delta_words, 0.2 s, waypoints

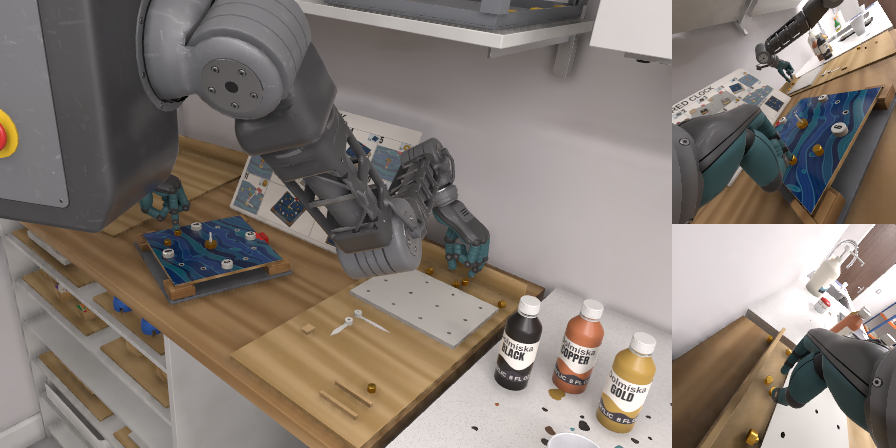R 284 568 975, 0 100 0, 79 0 -61, 13, tips 15 27 124, 15 67 125, 7 43 74, -10 41 66. L -303 567 1088, 33 94 0, -94 33 0, 0, tips 21 -44 80, 18 -47 124, 7 -44 74, -10 -40 66. Base. Camera 1522, 3 45 89, 100 -6 0

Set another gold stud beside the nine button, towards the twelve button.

R right 5 down 9 away 1 close 1t500500499i499500500m500500500r500500500 L tipaway 0t500500500i500500500m500500500r500500501 B500500500
